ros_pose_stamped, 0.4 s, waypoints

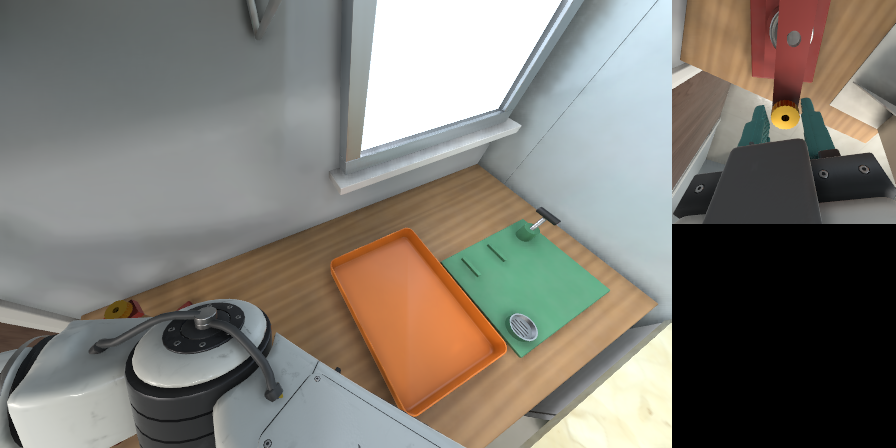R 544 621 228, 0 0 -100, -52 -85 0, 38. Base. Head -6 54. Camera 515 188 581, 58 -6 -81, -10 -99 0
pose: {position: {x: 0.5443, y: 0.6215, z: 0.2283}, orientation: {x: -0.962, y: 0.273, z: 0.000, w: 0.002}}
gripper: {position: 0.0383}
base: {forward: 0.0000, left: 0.0000, turn_left: 0.000}
head: {pan: -0.101, tilt: 0.949}

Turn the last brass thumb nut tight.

pose: {position: {x: 0.5450, y: 0.6210, z: 0.2289}, orientation: {x: -0.985, y: -0.173, z: -0.002, w: -0.002}}
base: {forward: 0.0002, left: -0.0001, turn_left: 0.000}
